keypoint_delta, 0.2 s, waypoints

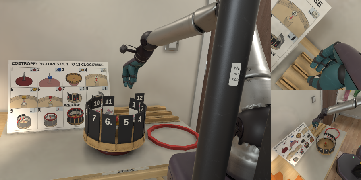R -9 264 1061, -1 100 0, -50 0 87, 17, tips 15 31 125, 21 63 126, 4 63 125, -12 64 121, -27 65 109. Base. Camera 460, 2 26 97, 100 -8 0

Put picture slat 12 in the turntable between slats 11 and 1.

R531523554503499494500499503t500499500i500500500m500501500r500500500l500500500
